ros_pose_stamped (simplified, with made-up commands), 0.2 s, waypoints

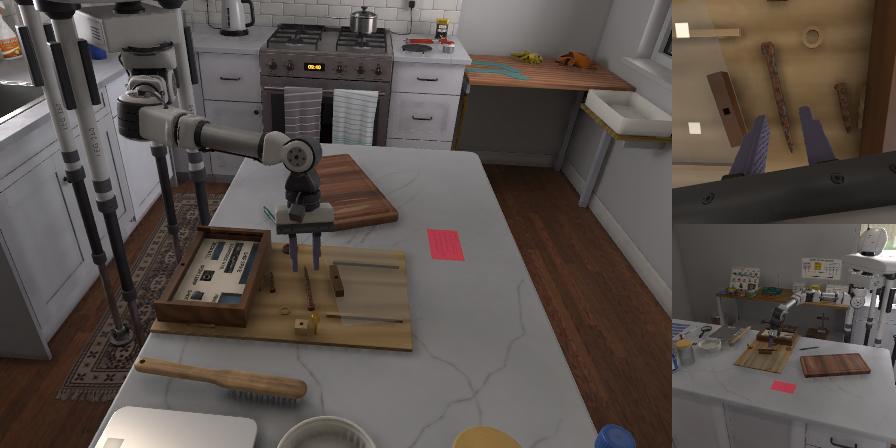R 927 -57 974, 21 -15 -97, -59 -81 0, 32. Base. Camera 1512 -570 1570, -59 60 -54, 70 71 3
pose: {position: {x: 0.9270, y: -0.0569, z: 0.9743}, orientation: {x: 0.943, y: -0.306, z: 0.125, w: 0.040}}
gripper: {position: 0.0317}
base: {forward: 0.0000, left: 0.0000, turn_left: 0.000}

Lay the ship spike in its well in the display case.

pose: {position: {x: 0.9279, y: -0.0550, z: 0.9734}, orientation: {x: 0.944, y: -0.304, z: 0.124, w: 0.037}}
base: {forward: 0.0001, left: -0.0002, turn_left: 0.000}
